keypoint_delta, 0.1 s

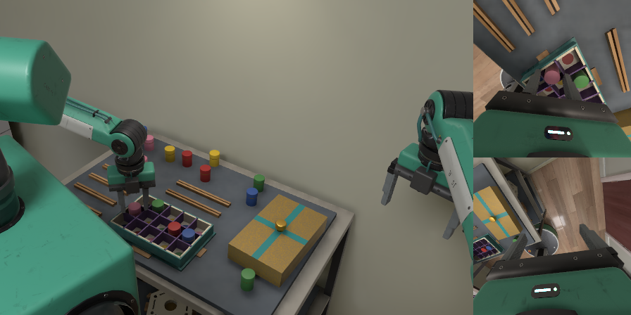R 355 542 611, 0 100 0, 72 0 -70, 110. L -223 793 882, 0 100 0, 97 0 24, 46. Base. Camera 858, 3 58 82, 100 -5 0

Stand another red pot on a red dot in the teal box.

R500500500500500500500500500 L500479501 B500500500
